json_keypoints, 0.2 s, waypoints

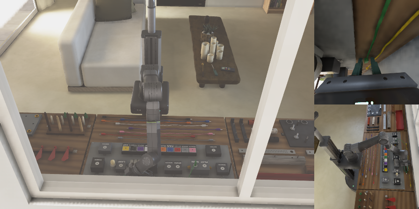R 733 -120 18, 17 -69 -71, 97 23 0, 24. Base. Camera 1779 116 1422, -78 -3 -63, -4 100 0
{"arm": {"points": [713.0, -37.3, 102.2, 712.1, -125.0, 17.5, 754.5, -114.7, 17.6]}, "base": [0.0, 0.0, 0.000]}

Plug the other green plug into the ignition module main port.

{"arm": {"points": [713.6, -38.1, 99.4, 724.3, -123.0, 14.7, 743.7, -118.3, 14.8]}, "base": [0.7, -0.3, -0.001]}
